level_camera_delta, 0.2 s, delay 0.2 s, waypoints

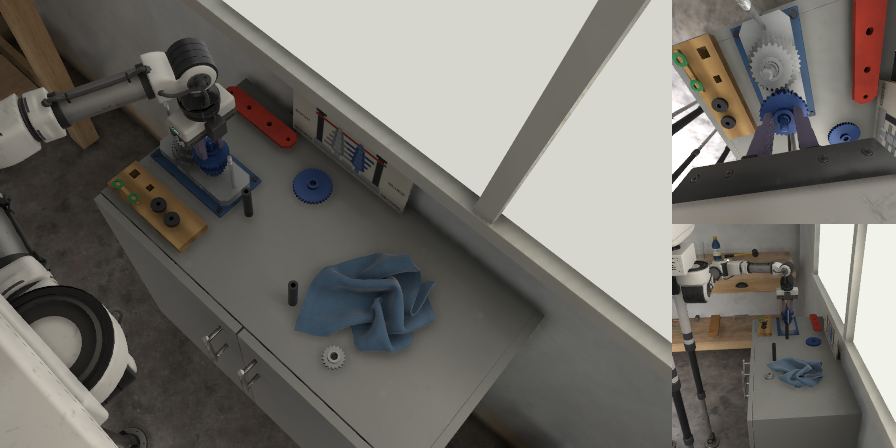R -165 965 621, 1 100 0, 69 0 72, 27. Base. Camera 1081, 7 90 44, 100 -7 0

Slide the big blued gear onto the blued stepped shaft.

R500508500500499500473 B500500500
